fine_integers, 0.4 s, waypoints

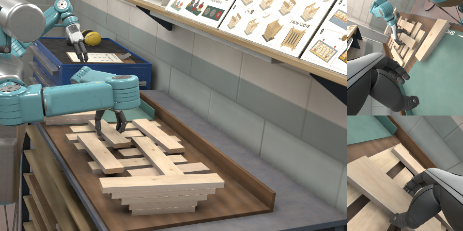R 465 14 51, 0 0 -100, 100 8 0, 51, tips 16 14 124, 21 80 125, 4 81 125. L 478 444 214, 34 0 -94, 0 100 0, 40, tips 15 -19 124, 21 -74 125, 4 -75 125. Base. Camera -123 -1660 696, 43 85 -31, 90 -42 10
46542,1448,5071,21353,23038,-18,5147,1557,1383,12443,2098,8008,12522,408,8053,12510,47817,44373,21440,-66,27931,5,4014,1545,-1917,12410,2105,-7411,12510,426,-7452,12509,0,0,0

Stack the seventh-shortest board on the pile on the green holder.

45608,4356,8327,18956,25037,18,3656,1853,5352,11231,2027,5316,11925,434,6466,12112,47803,44375,21451,-66,27929,6,4040,1559,-1881,12415,2101,-7421,12508,426,-7473,12515,10,-1,0
